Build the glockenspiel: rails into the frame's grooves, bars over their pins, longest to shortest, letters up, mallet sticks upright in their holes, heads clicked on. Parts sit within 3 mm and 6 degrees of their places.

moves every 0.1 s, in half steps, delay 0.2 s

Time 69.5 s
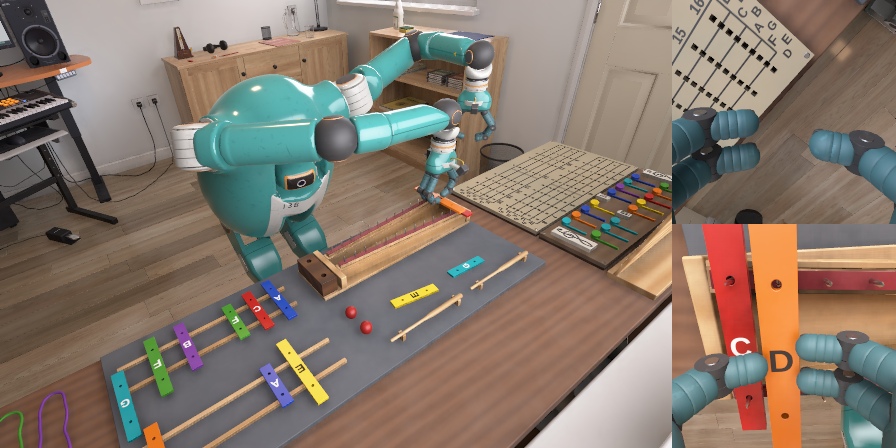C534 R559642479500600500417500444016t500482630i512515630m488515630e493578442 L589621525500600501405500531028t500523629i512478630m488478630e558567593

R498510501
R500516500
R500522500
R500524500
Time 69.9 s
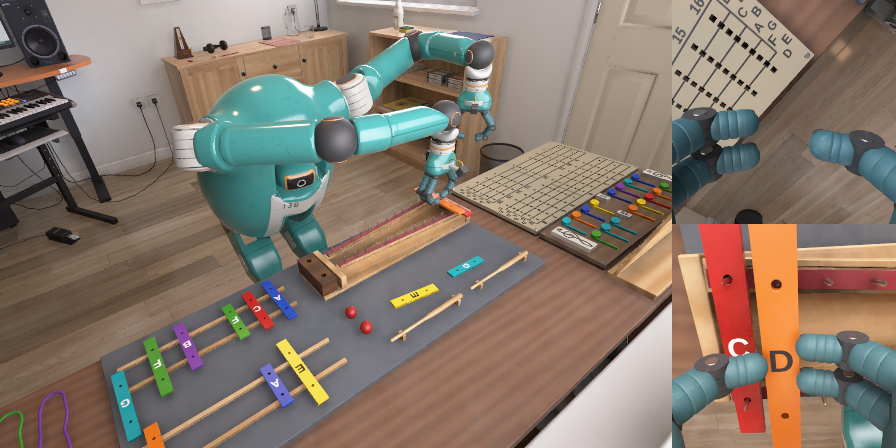C534 R558644479500600501417501444016t500482630i512515630m488515630e493579442 L589621526500600501405500531028t500523629i512478630m488478630e558567593

R500516500
hold
hold
Rt500503498i500498499m500498499
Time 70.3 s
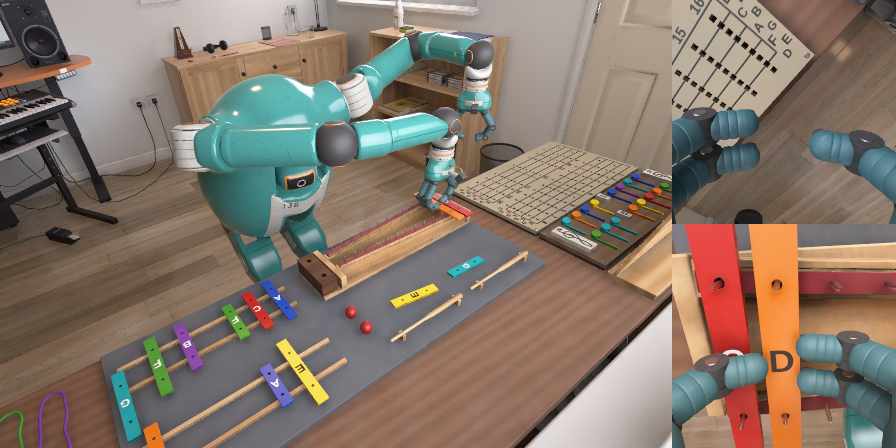C534 R558648479500600501417501444016t500482629i512515631m488515630e494581442 L589621526500600501405500531028t500523629i512478630m488478630e558567593

R500502500t500500501i500499500m500499500
R500500500t500498500i500501500m500501500
R499494498t500497500i500503500m500503500
R497478495t500495500i500505500m500505500
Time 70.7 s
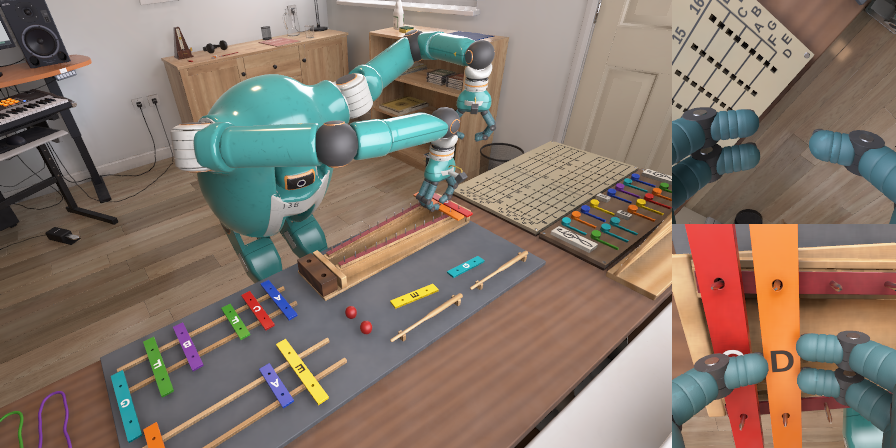C534 R558648479501600501417501444016t500482629i512515631m488515631e494581442 L589621526500600501405500531028t500523629i512478630m488478630e558567593

R490462489t500494500i500508500m500508500
R475462470m500506500
R460472448
R447488430t500499500
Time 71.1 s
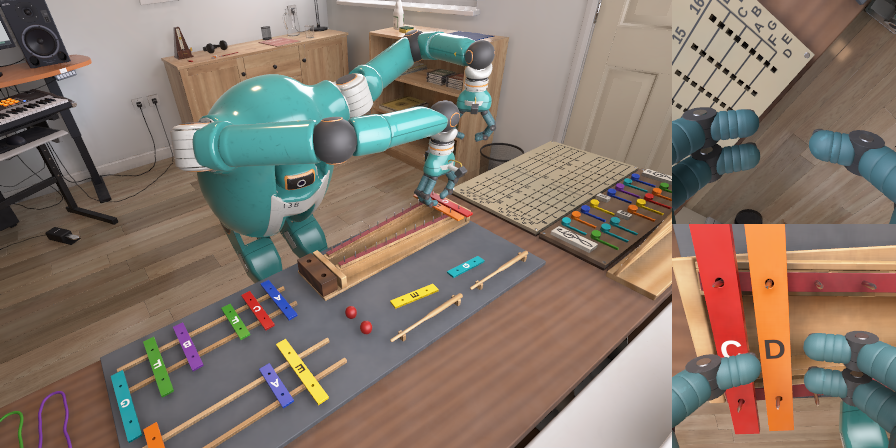C534 R557642477501600500417501444027t500477629i512521631m488521631e493579440 L590621526500600500405500531028t500523629i512478630m488478630e558567593

R439500418e453482405
R431508409e442490401
R425510403e434496403
R424514401
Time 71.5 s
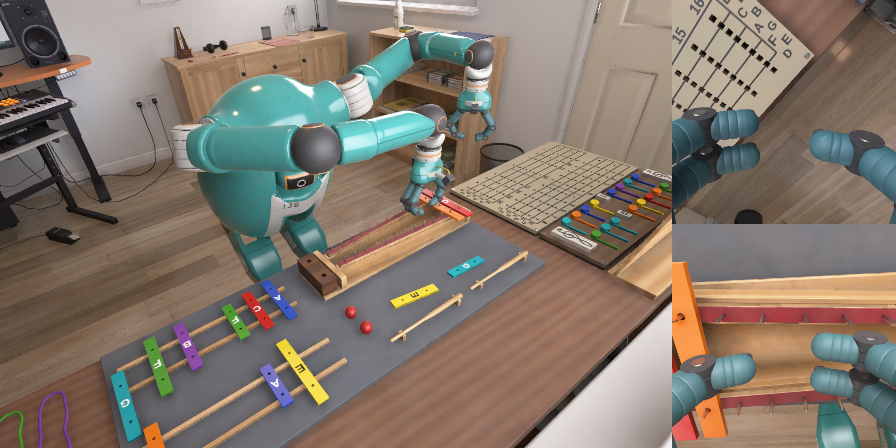C534 R545640462501600500417501444031t500475629i512524631m488523631e485574421 L590621525500600500405500531028t500523629i512478630m488478630e558567593

R424512399
R424512401499500503500
R424512401
R426514400
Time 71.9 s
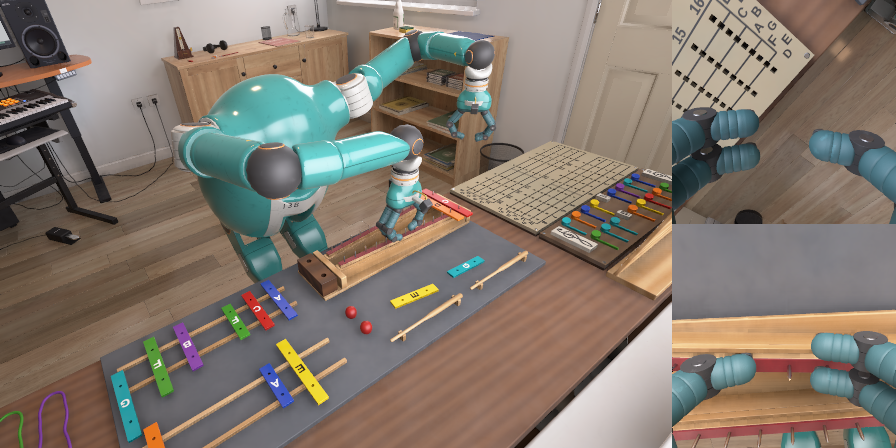C534 R528643440501600500417501444032t500475629i512524631m488523631e468574400 L590621526500600500405500531028t500523629i512478630m488478630e558567593

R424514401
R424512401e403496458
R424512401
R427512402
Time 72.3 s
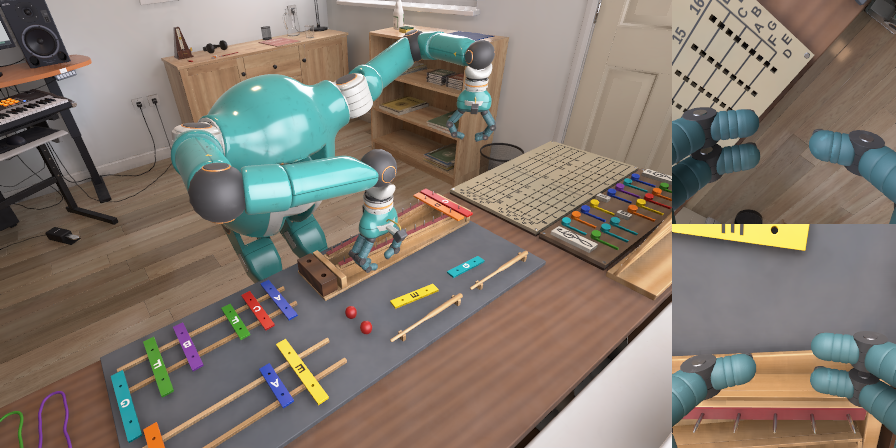C534 R512646418501600500417501444032t500475629i512524631m488523631e448575387 L590621525500600500405500531028t500523629i512478630m488478630e558567593

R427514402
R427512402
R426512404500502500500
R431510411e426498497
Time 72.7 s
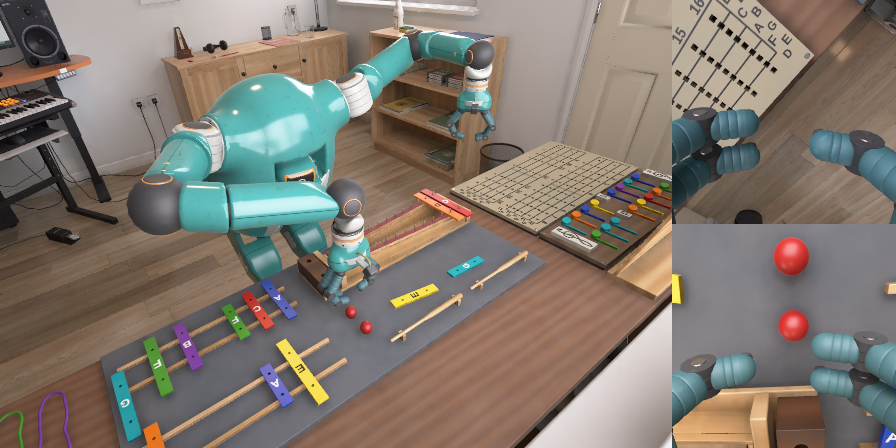C534 R498648399501600500417500444032t500475629i512524631m488523631e426575381 L589621525500600500405500531028t500523629i512478630m488478630e558567593

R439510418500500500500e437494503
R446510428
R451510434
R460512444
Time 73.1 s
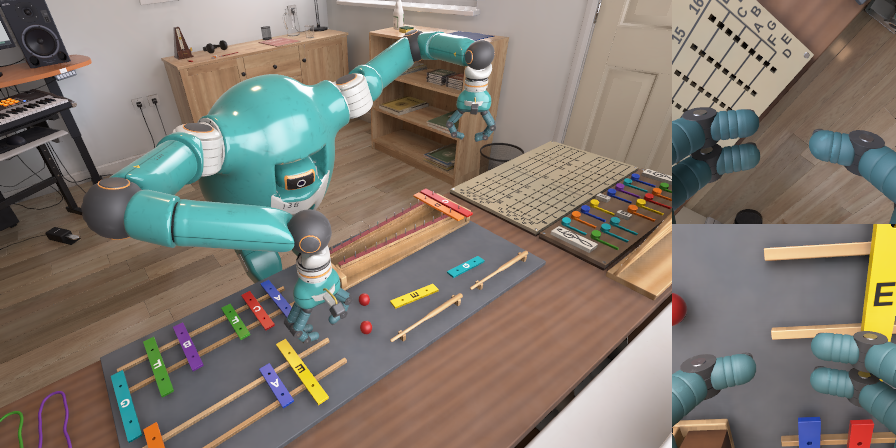C534 R481651378500600500417500444032t500475629i512524631m488523631e409575380 L589621526500600501405500531028t500523629i512478630m488478630e558567593

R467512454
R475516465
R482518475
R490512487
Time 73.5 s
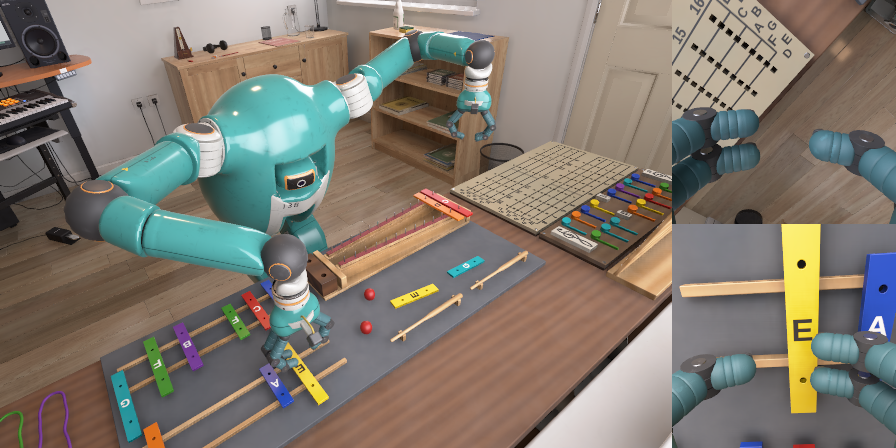C534 R472653366500600500417500444032t500475629i512524631m488523631e402576381 L589621526500600500405500531028t500523629i512478630m488478630e558567593

hold
hold
hold
hold
R505516497t500505500i500496500m500496500
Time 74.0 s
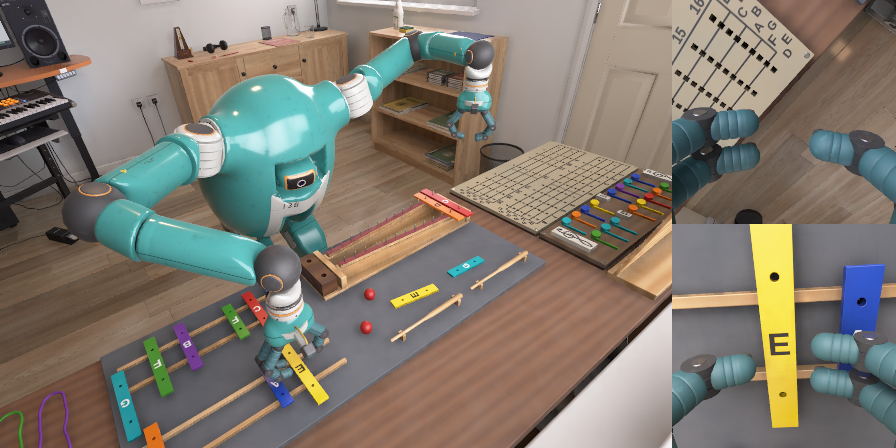C534 R470655364500600499417500444032t500475629i512524631m488523631e400577381 L590621526500600501405500531028t500523629i512478630m488478630e558567593

R507530497t500506500i500495500m500495500
R505524497i500495500m500495500
R502510499t500503500i500495500m500495500
R500502500499500498500t500502500i500495500m500495500
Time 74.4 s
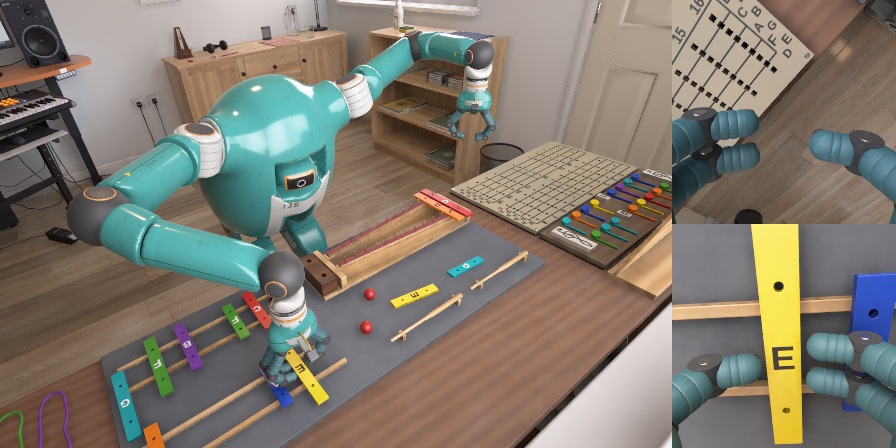C534 R471659363500600500417500444024t500479629i512520631m488520631e401579381 L590621526500600501405500531028t500523629i512478630m488478630e558567593

Rt500502500
Rt500498500i500499500m500499500
Rt500506496i500495497m500495497
Rt500513492i500489494m500489494
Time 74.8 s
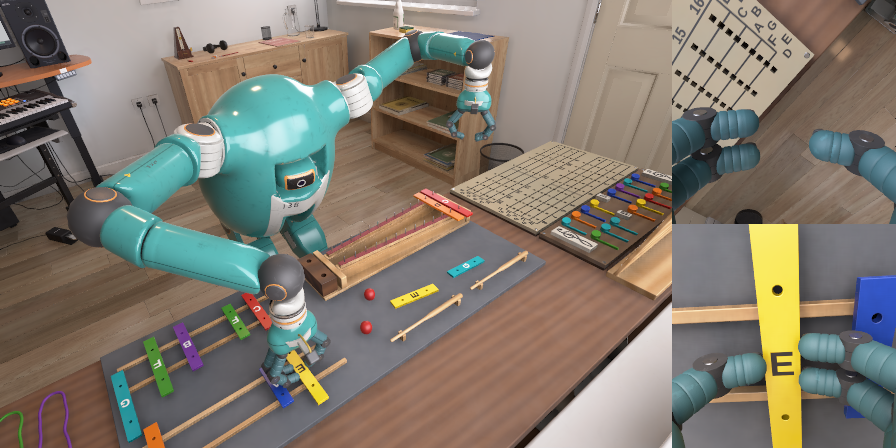C534 R472660363501600499417500444018t500481630i512516631m488516631e401579381 L589621526500600501405500531028t500523629i512478630m488478630e558567593

Rt500516491i500487493m500487493
R500500500t500513492i500490494m500489494
Rt500515492i500488494m500488494
R500498500t500513493i500489495m500488495
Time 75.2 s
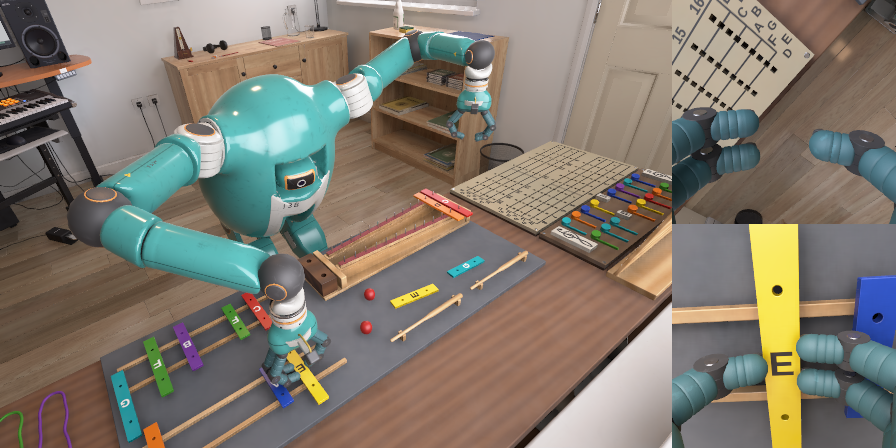C534 R472660363501600499417500444016t500482629i512515630m488515630e401579381 L590621526500600501405500531028t500523629i512478630m488478630e558567593

R501494502m500489495
R507484506t500511494i500490496m500490496
R514474511t500510494i500492497m500492496
R529472524t500509495i500493497m500493497
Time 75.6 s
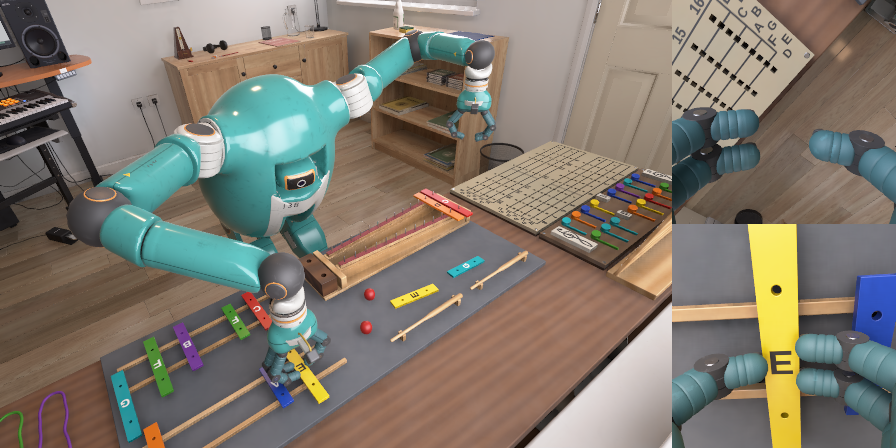C534 R472659364501600499417500444016t500482630i512515630m488515630e401579381 L589621525500600501405500531028t500523629i512478630m488478630e558567593

R541474536t500508495i500494497m500494497e531488496
R554476545t500507496i500495498e545488497
R562478552t500506496i500496498m500495498e554492497
R573480561m500496498e565498498
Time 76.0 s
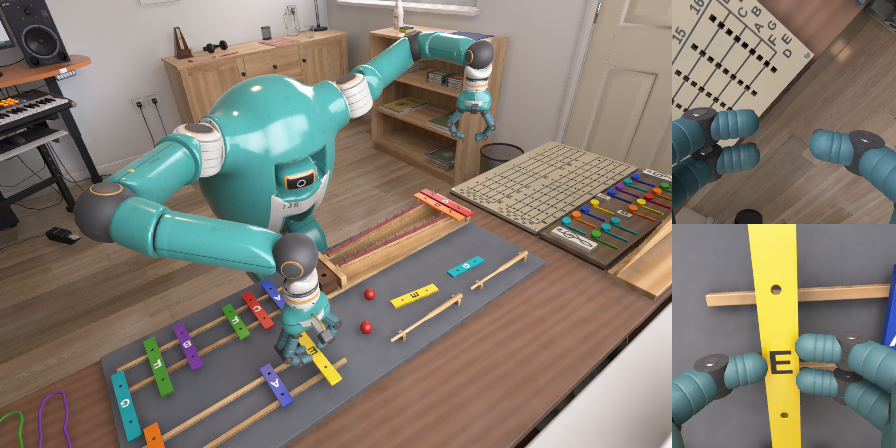C534 R479653369501600499417500444016t500482630i512514630m488514631e405577380 L589621525500600501405500531028t500523629i512478630m488478630e558567593

R583480567t500505497e576496502
R590478573
R595478579502500499500
R595478584i500497498
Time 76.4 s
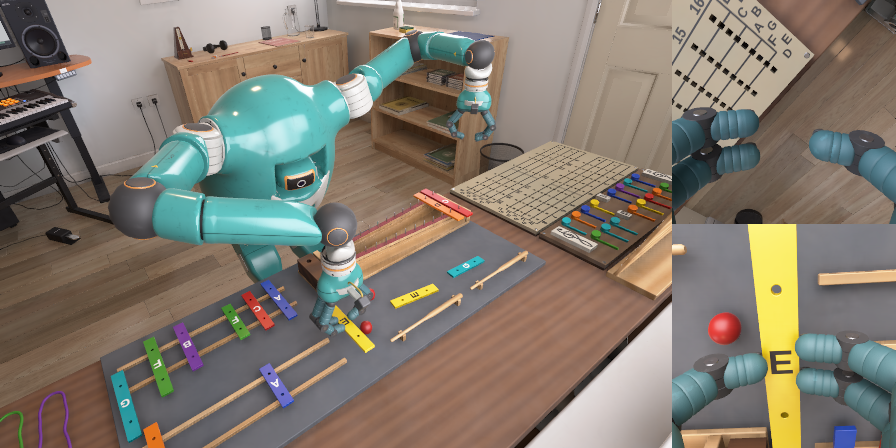C534 R496648383501600499417500444016t500482630i512515631m488514631e419576380 L589621525500600501405500531028t500523629i512478630m488478630e558568593

R593478589
R586478594e598490535
R578478600e593484542
R568478607
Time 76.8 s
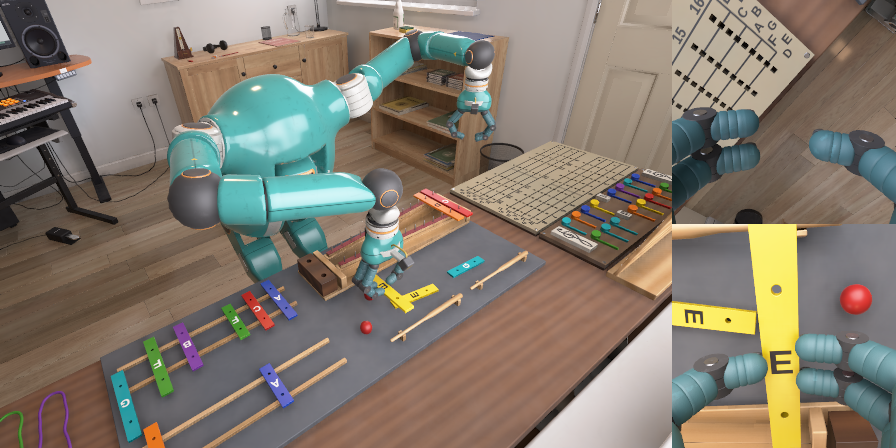C534 R516644402501600500417501444016t500482630i512515630m488515631e440575384 L589621525500600501405500531028t500523629i512478630m488478630e558567593

R562478612
R553484617
R551480617
R551480617
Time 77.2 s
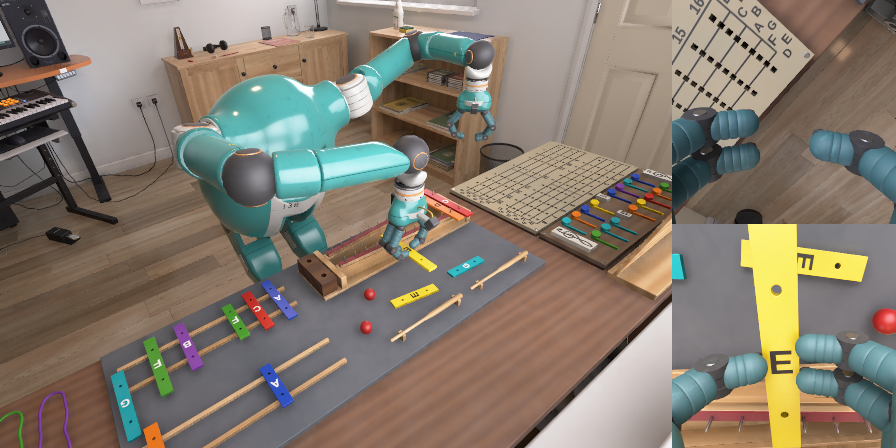C534 R531639426501600500417501444016t500482630i512515630m488515631e460573394 L589621526500600501405500531028t500523629i512478630m488478630e558568593

R550482616
R547484608
R543486601t500507497i500495499m500494498
R538492590
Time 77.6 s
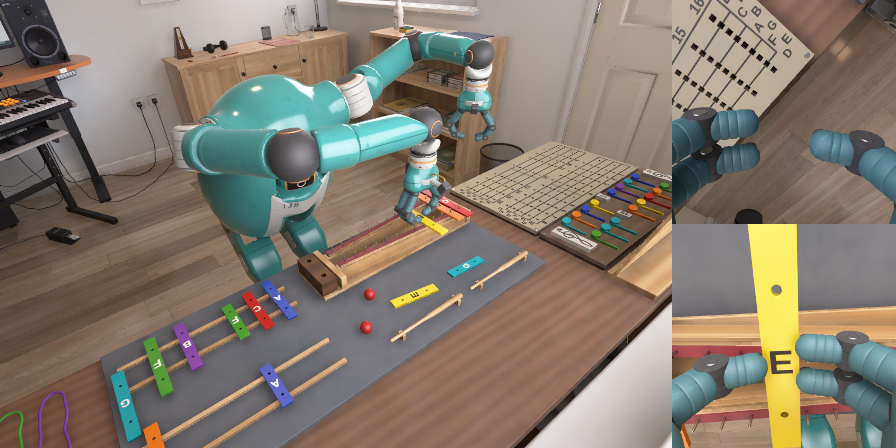C534 R541636448501600501417501444016t500482630i512515630m488515631e476571409 L590621526500600501405500531028t500523629i512478630m488478630e558568593

R535500579
R528512564
R521526550t500506496i500496498m500495497
R514534529t500505497m500496498
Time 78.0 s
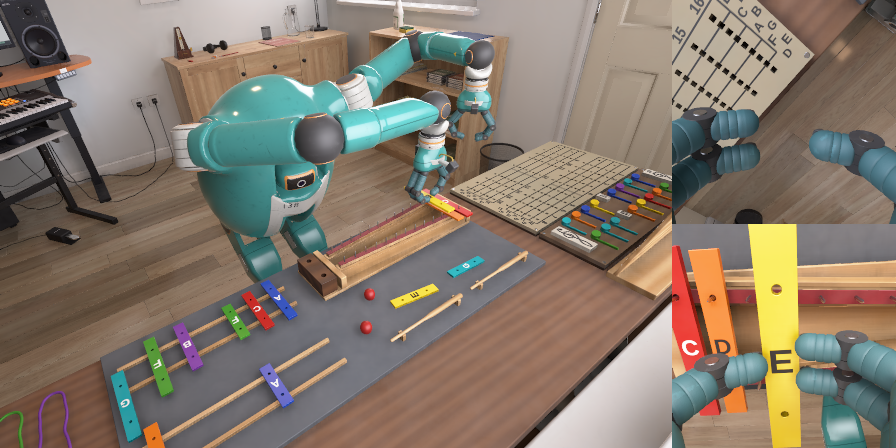C534 R550634470501600501417501444016t500482630i512514631m488514631e487571426 L590621526500600501405500531028t500523629i512478630m488478630e558568593

R507534510i500497499
R503522501t500504498m500497498
R500508500i500498499
hold
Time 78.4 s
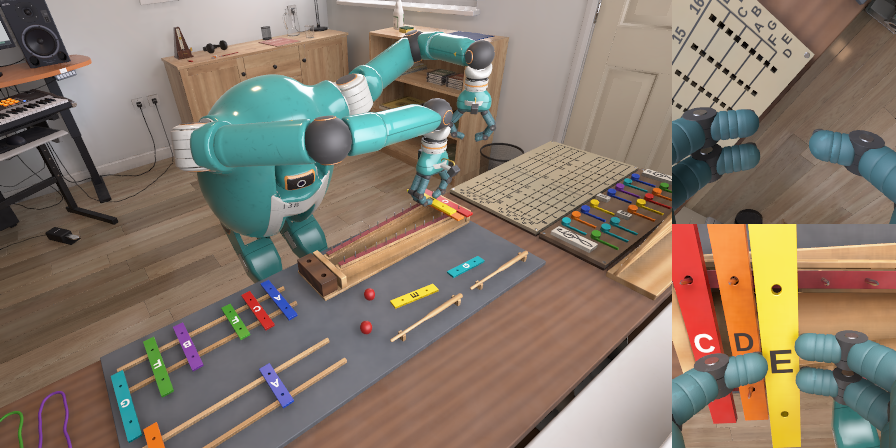C534 R552641475501600501417501444016t500482630i512514631m488514631e490575432 L590621526500600501405500531028t500523629i512478630m488478630e558568593

hold
R499504498499498498500
R496508497
R496512497497500499500
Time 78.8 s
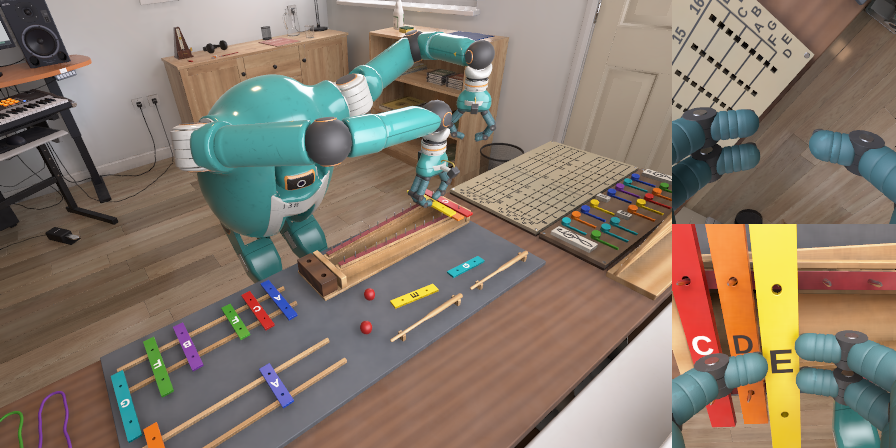C534 R552641475501600501417502444016t500482630i512514631m488514631e490576432 L589621526500600501405500531028t500523629i512478630m488478630e558568593

R499516498
R500522500
R502526499
R500518500
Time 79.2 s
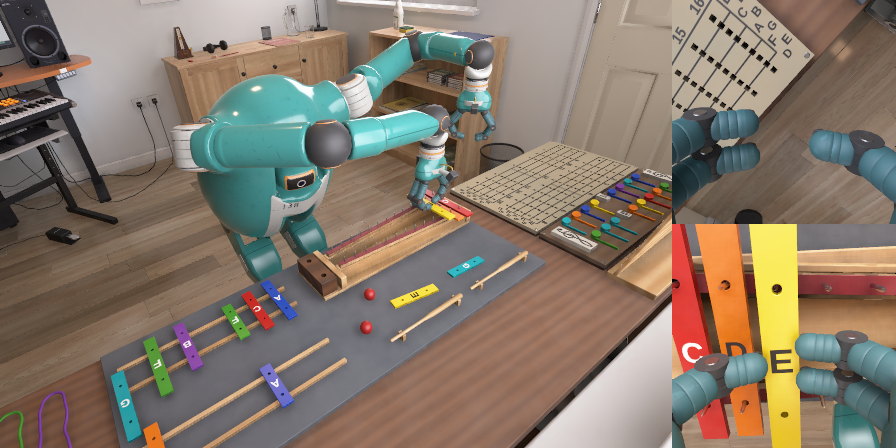C534 R552645475502600500417502444016t500482630i512514631m488514631e490577432 L589621526500600501405500531028t500523629i512478630m488478630e558568593

hold
Ri500497498
Rt500505497m500496498
Rt500504498i500497499m500497499
R500502500t500501500i500499500m500499500
Rt500499500i500501500m500501500
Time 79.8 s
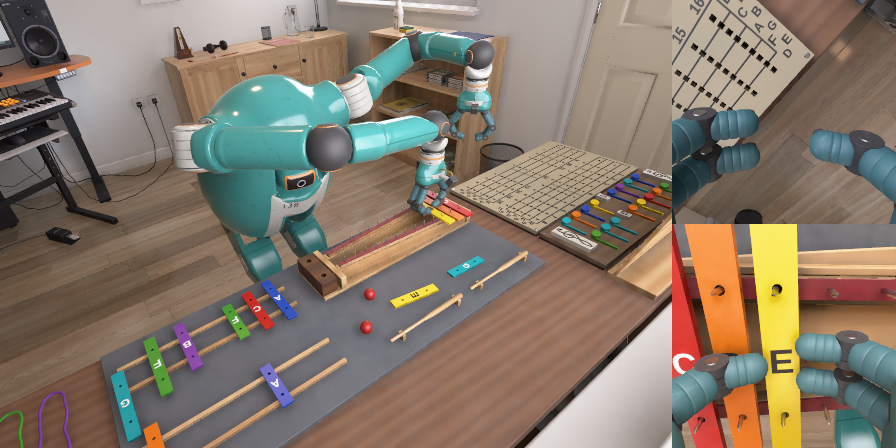C534 R552647475502600500417502444016t500482630i512515631m488515631e490579432 L590621526500600501405500531028t500523629i512478630m488478630e558568593

R500500500t500497500i500502500m500502500
R498494501t500496500i500504500m500504500
R494476496t500495500i500505500m500505500
R486460489t500495500i500508500m500508500
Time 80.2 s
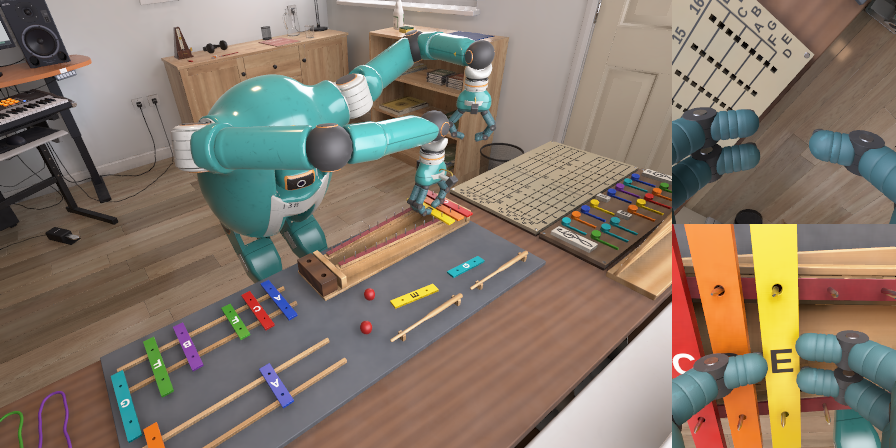C534 R552648475502600500417502444017t500481630i512515631m488515631e490579432 L589621526500600501405500531028t500523629i512478630m488478630e558568593

R466460474m500506500e479462461
R441470459501500502500i500504499e462464434
R421484445e448478414
R408498435m500500499e439488407
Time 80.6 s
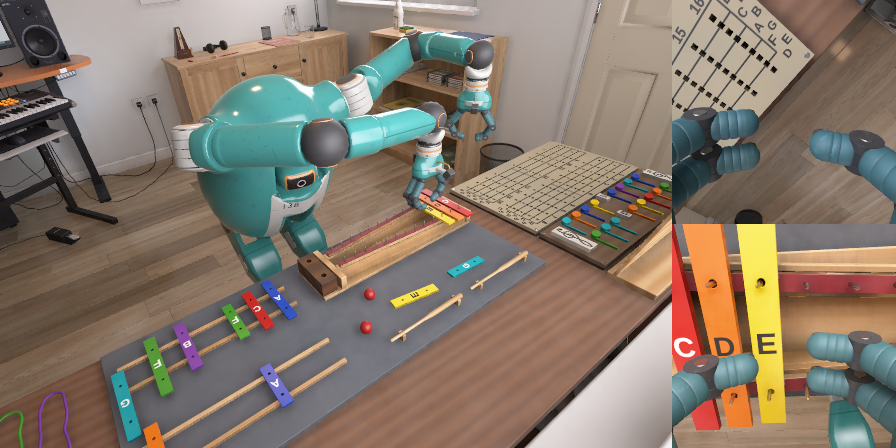C534 R548641472503600499418502443029t500476630i512522631m488522631e488573427 L590621526500600500405500531028t500523629i512478630m488478630e558568593

R398506429
R392508425
R390508421t500501500
R388510422500500504500
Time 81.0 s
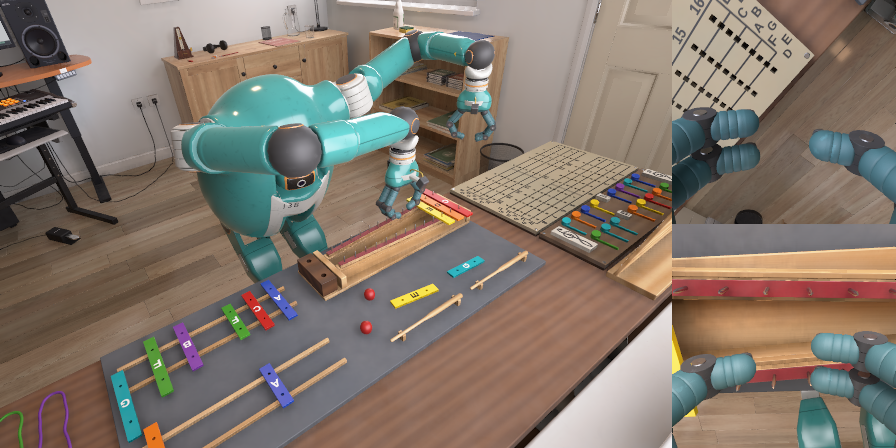C534 R532639461503600500418502444032t500475630i512524631m488523631e474569407 L590621525500600500405500531028t500523629i512478630m488478630e558567593

R388510422e390496430
R391510423e381492439
R391510423
R389510424
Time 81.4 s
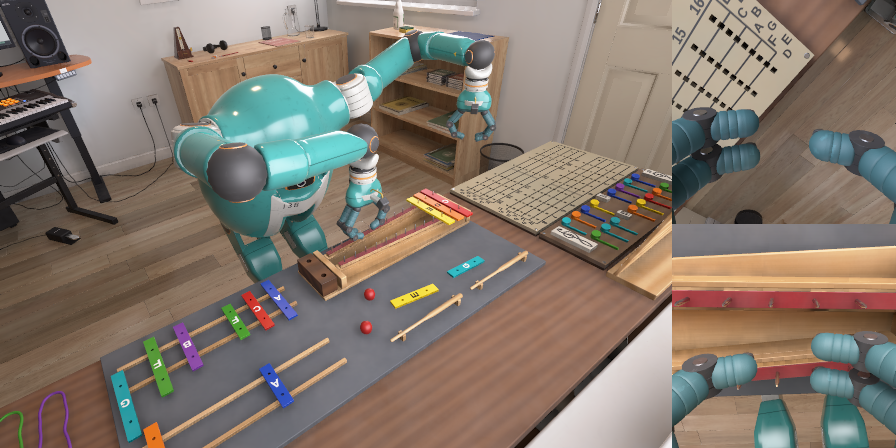C534 R505641442502600500417502444031t500476630i512524631m488523630e452569390 L590621526500600500405500531028t500523629i512478630m488478630e558567593

R389510424
R392510425501502502500e348500488
R392510425e346494506
R392508425501500502500e343492523
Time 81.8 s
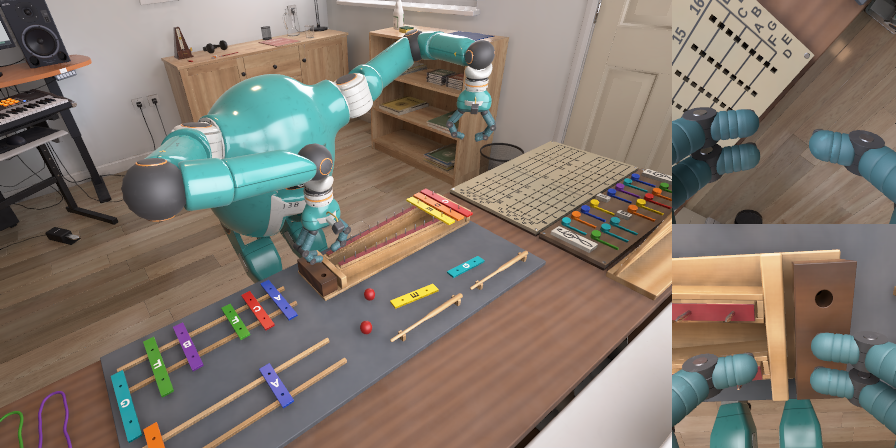C534 R481643425502600499417501444031t500476630i512524631m488523630e422569381 L590621525500600500405500531028t500523629i512478630m488478630e558567593

R392508425
R391508423
R392510425
R392508425
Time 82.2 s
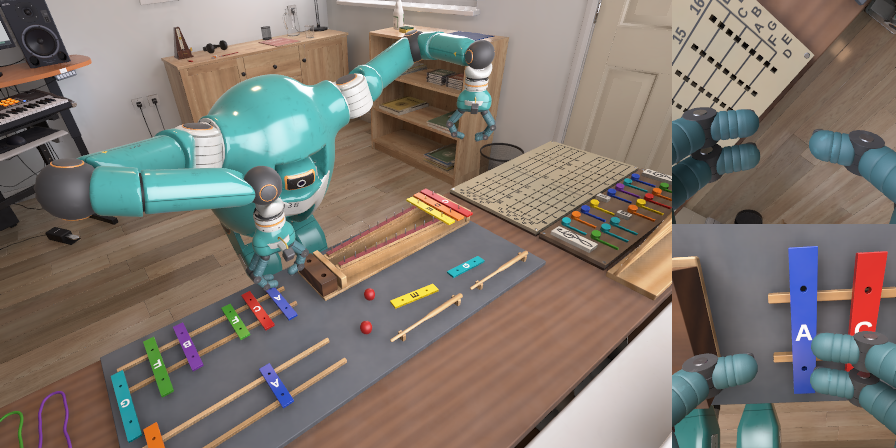C534 R457645409501600500417501444031t500476630i512524631m488523630e388568386 L590621526500600500405500531028t500523629i512478630m488478630e558567593

R392508425
R394508426
R401508430
R408508433e458498551
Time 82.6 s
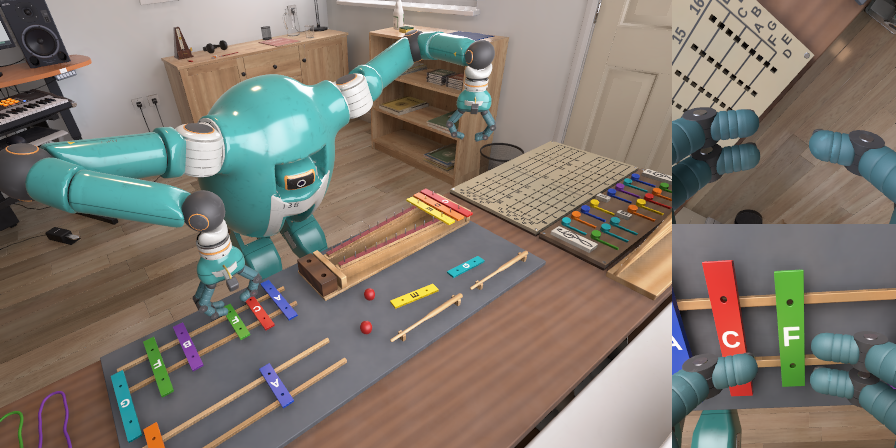C534 R433647392501600500417500444031t500476630i512524631m488523630e362566402 L589621526500600500405500531028t500523629i512478630m488478630e558567593

R419510441
R427510448
R437514457
R450518464
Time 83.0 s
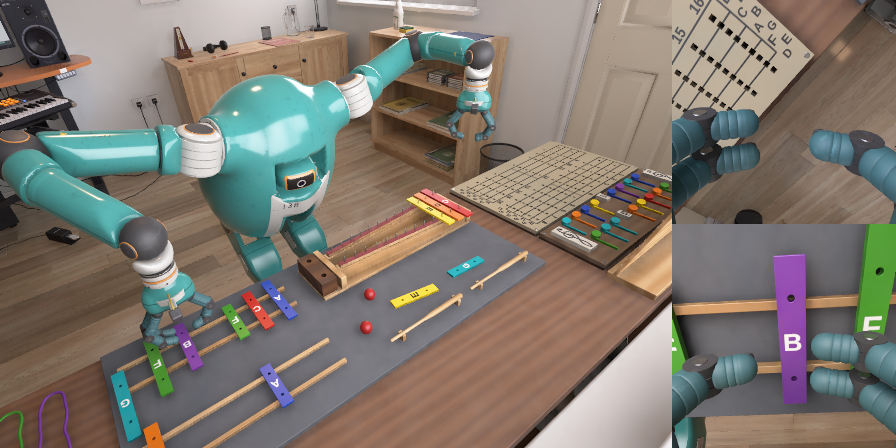C534 R413649378500600500417500444031t500476630i512524631m488523630e352565414 L589621526500600501405500531028t500523629i512478630m488478630e558568593

R464524475
R480526485
R492518493
R499506498
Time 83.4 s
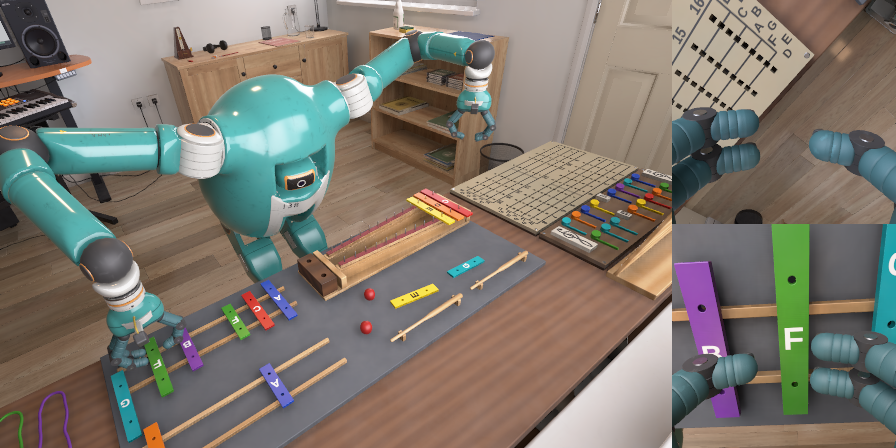C534 R401653370500600500417499444031t500476630i512524631m488523630e350564417 L589621526500600500405500531028t500523629i512478630m488478630e558568593

hold
hold
R502514499500502500500t500504500i500496500m500496500
R502528499t500505500i500495500m500495500
